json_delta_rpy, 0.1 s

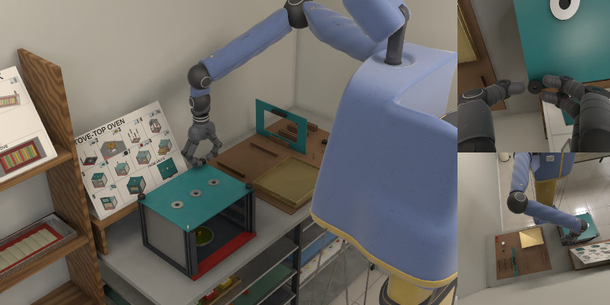R 782 -1 227, 0 0 -100, 21 98 0, 28, tips 0 -26 159, 15 25 161, -15 24 160. Base. Camera -581 1253 1440, 59 -60 -54, -72 -69 -2

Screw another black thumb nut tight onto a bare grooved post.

{"arm": {"position": {"x": 0.3, "y": -0.2, "z": -0.3}, "rotation": {"roll": 0.0, "pitch": 0.0, "yaw": 10.7}}}
